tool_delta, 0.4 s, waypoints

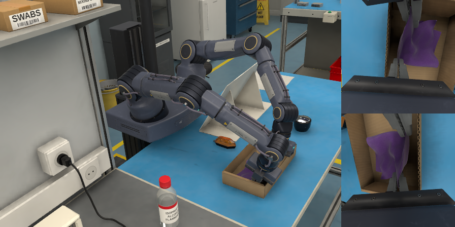R 237 852 1033, -19 90 39, 74 39 -55, 5. L 319 849 1100, -19 97 -16, -80 -6 60, 3. Base. Camera 880, -4 47 88, 100 8 0

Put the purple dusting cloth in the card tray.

R498503503504500501495 L497498507500500499497
